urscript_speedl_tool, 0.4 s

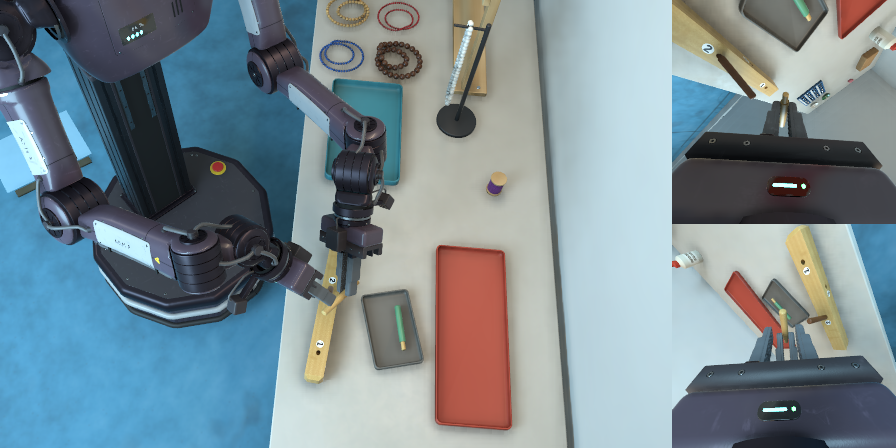R 35 1153 457, 59 80 -8, -64 53 55, 32. L 83 1183 484, -3 70 -71, 64 -53 -56, 11. Camera 1334, 5 89 46, 100 -5 0

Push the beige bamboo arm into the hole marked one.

speedl(in_tool([-0.002, 0.000, 0.085, 0.00, 0.00, 0.00]), a=5) # right
rq_move(181) # right
speedl(in_tool([0.000, -0.002, 0.001, 0.00, 0.00, 0.00]), a=5) # left
rq_move(255) # left
